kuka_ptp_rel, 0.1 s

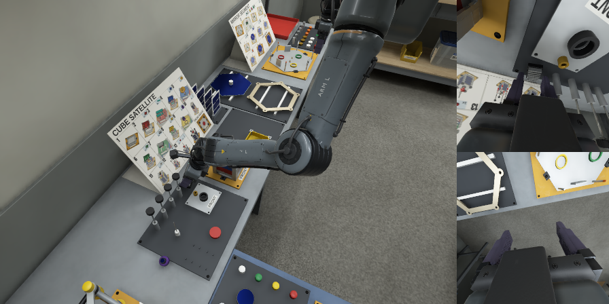R joints -17 102 -45 129 -30 -23 112, 171 -441 215, 0 0 -100, 0 -100 0, 94. L joints -2 41 -30 79 -15 -38 -113, 432 412 34, 42 14 -90, -24 97 3, 37. Torso joints 707. Base. Camera 47 858 862, 28 -59 -76, -90 -43 0

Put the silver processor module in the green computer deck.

R: PTP_REL {A1 0.02, A2 -0.05, A3 0.05, A4 -0.01, A5 -0.07, A6 -0.01, A7 0.02}
L: PTP_REL {A1 0.26, A2 -0.18, A3 -0.13, A4 -0.52, A5 0.09, A6 0.24, A7 -0.17}
